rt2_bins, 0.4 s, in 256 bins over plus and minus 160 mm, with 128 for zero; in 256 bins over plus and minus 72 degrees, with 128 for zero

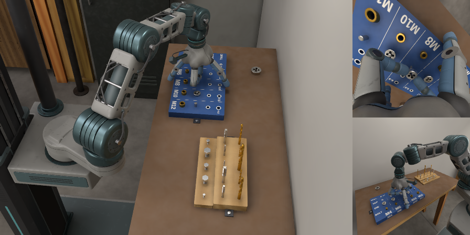R 443 327 36, 6 -1 -100, 13 99 0, 20, tips 0 -19 127, 105 0 153, 0 20 127, -102 0 154. Base. Camera 510 -789 980, -9 70 -71, 99 12 -2

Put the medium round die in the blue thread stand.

0 129 129 125 128 128 128 246 128 128 128 128 128 128 128 128 128 128 128 128 128 128 128
